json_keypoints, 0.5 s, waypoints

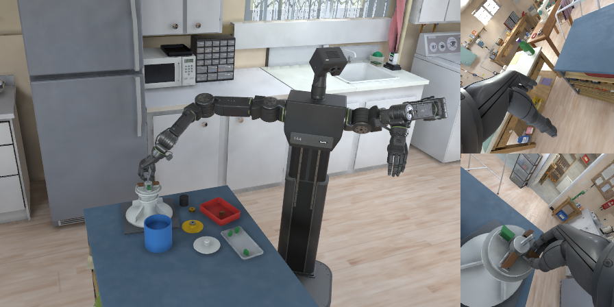R 429 -685 179, 0 0 -100, 49 -87 0, 10, tips 12 27 105, 20 50 106, 5 50 106, -8 34 55, -18 33 50. L 502 298 438, 0 0 -100, -100 0 0, 81, tips 13 10 103, 18 -89 104, 3 -90 105, -11 -90 102, -24 -88 86. Base. Camera 2071 28 1202, -88 -18 -45, -23 97 4
{"right": {"points": [429.3, -684.9, 298.9, 421.9, -671.5, 178.9, 436.8, -698.0, 178.8], "thumb": [12.3, 27.1, 104.7], "index": [20.0, 50.3, 106.0], "middle": [5.4, 50.1, 105.8], "ring": [-8.5, 33.9, 55.4], "little": [-18.2, 33.2, 49.5]}, "left": {"points": [502.4, 297.8, 557.8, 451.6, 297.9, 438.0, 552.2, 298.0, 437.6], "thumb": [12.6, 10.3, 103.3], "index": [17.7, -89.0, 104.3], "middle": [3.3, -89.5, 105.2], "ring": [-10.5, -90.1, 102.1], "little": [-23.7, -87.9, 85.7]}, "base": [0.0, 0.0, 0.000]}

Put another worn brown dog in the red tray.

{"right": {"points": [426.0, -670.3, 328.9, 421.1, -661.4, 208.9, 430.9, -678.9, 208.8], "thumb": [14.6, 44.9, 98.3], "index": [18.3, 39.4, 101.9], "middle": [4.6, 40.4, 101.4], "ring": [-8.5, 33.9, 52.1], "little": [-17.6, 33.2, 46.6]}, "left": {"points": [502.9, 298.7, 557.5, 452.1, 298.5, 437.7, 552.7, 298.6, 437.3]}, "base": [0.0, 0.2, 0.000]}
